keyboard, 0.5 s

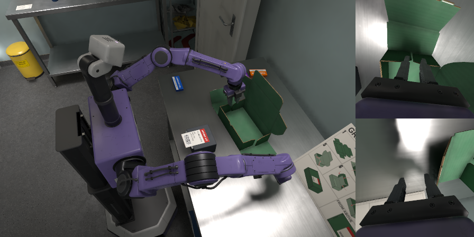R 407 955 417, 27 93 25, -39 -13 91, 49. L 268 915 802, 12 99 4, 93 -12 35, 29. Base. Camera 1891, -2 80 61, 100 2 0

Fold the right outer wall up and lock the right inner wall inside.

R> a17 f5 w44 k2 e1 l1
